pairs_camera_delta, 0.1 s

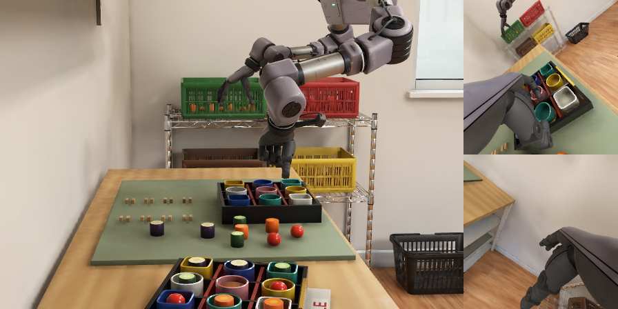R 17 -195 2419, -1 98 20, -100 1 -7, 96, tips 15 -12 123, 26 105 124, 5 106 125, -16 106 122, -40 102 103. L 121 52 1529, 0 98 20, 7 20 -98, 27, tips 16 -18 108, 24 -75 110, 5 -44 74, -11 -40 65, -27 -38 59. Base. Camera 478, 0 -98 -20

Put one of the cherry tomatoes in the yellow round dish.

R: position x=+0 y=+1 z=-1 | L: position x=+0 y=+0 z=-2 grip=+2 thumb thumb_x=+0 thumb_y=+2 thumb_z=+0 index index_x=+1 index_y=-1 index_z=+0 middle middle_x=+0 middle_y=+0 middle_z=+0 ring ring_x=+0 ring_y=+0 ring_z=+0 little little_x=+0 little_y=+0 little_z=+0 | base forward=+13 left=+48 turn_left=+0.1
